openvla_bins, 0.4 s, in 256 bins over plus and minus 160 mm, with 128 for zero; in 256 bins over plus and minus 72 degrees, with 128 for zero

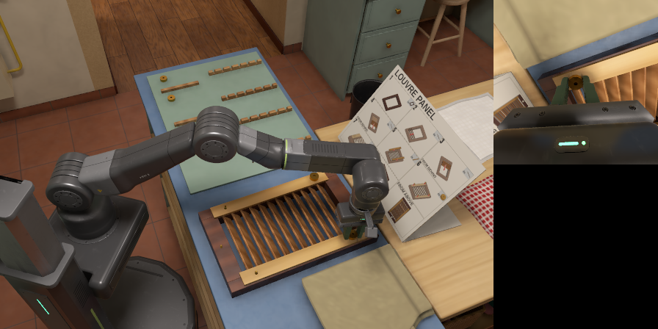R 282 184 1239, -1 64 76, -99 10 -9, 25. Base. Camera 2001, 0 -65 -76

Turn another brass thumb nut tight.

128 129 128 128 180 190 1 128 128 128
